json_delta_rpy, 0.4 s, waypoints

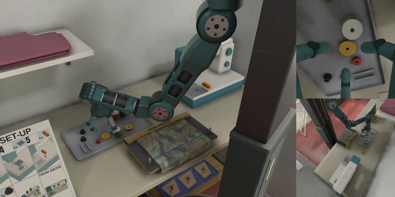R 453 153 47, 0 -2 -100, -41 91 -2, 59, tips 0 -38 144, 33 19 144, -33 19 144. Base. Camera -260 671 771, 56 -62 -55, -75 -66 -2

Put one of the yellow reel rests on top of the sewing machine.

{"arm": {"position": {"x": 0.3, "y": 5.9, "z": -19.3}, "rotation": {"roll": 1.0, "pitch": -0.3, "yaw": 0.3}, "grip": 0.41, "thumb": {"thumb_x": 0.0, "thumb_y": -0.1, "thumb_z": 0.0}, "index": {"index_x": -0.1, "index_y": 0.7, "index_z": 0.1}, "middle": {"middle_x": 0.3, "middle_y": -0.5, "middle_z": -0.5}}, "base": {"forward": 0.1, "left": 0.0, "turn_left": 0.0}}
